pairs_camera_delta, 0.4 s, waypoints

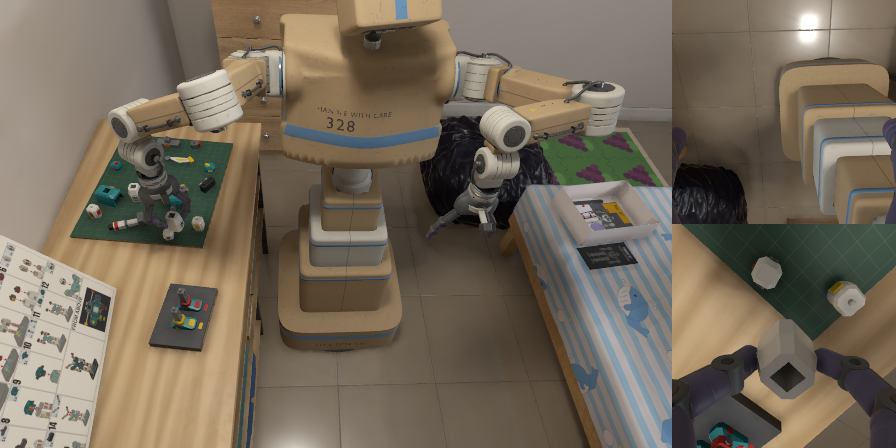R -411 -11 1093, -2 60 80, 78 -49 39, 32, tips 0 -23 145, 0 26 146. L 301 23 1043, -7 61 79, -100 1 -9, 126, tips 0 75 146, 0 -74 147. Base. Camera 1784, 7 -61 -79

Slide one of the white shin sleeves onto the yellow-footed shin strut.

R: position x=+34 y=+113 z=-112 rotation rx=-0.3 ry=-1.2 rz=-1.5 grip=-15 thumb thumb_x=+0 thumb_y=+41 thumb_z=-26 index index_x=+0 index_y=-59 index_z=-46 | L: position x=+0 y=+0 z=+0 rotation rx=+0.1 ry=-0.1 rz=+0.0 | base forward=+0 left=+0 turn_left=+0.0
